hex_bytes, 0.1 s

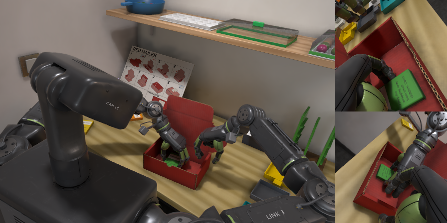R 170 585 714, 0 100 1, -84 0 54, 36, tips 15 21 125, 24 72 125, 6 73 125, -10 40 66, -22 39 60. L 61 690 808, 1 100 1, -90 0 43, 53, tips 15 -9 124, 23 -77 125, 6 -77 125, -10 -43 56, -22 -42 51. Base. Camera 715, 3 50 87, 100 -6 0

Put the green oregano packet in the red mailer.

8008008008008008009E38008008008008008008008008008008008008008008008027FB80D8008008009B4800800800800800800800800800800800800800800800800800800
